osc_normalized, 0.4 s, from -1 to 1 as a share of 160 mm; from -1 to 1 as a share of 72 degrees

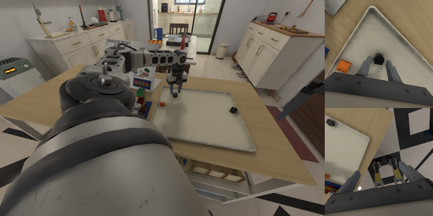R 402 26 263, 0 0 -100, 0 -100 0, 110. L 417 526 41, 0 0 -100, 98 -20 0, 42. Base. Head 62 44. Camera 79 72 447, 34 63 -70, 88 -47 0

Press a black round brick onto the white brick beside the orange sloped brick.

[0.000, 0.000, 0.000, 0.000, 0.000, 0.000, -1.00, 0.000, -0.003, -0.092, 0.000, 0.000, 0.000, 0.24, 0.000, 0.000, 0.000, 0.000, 0.000]
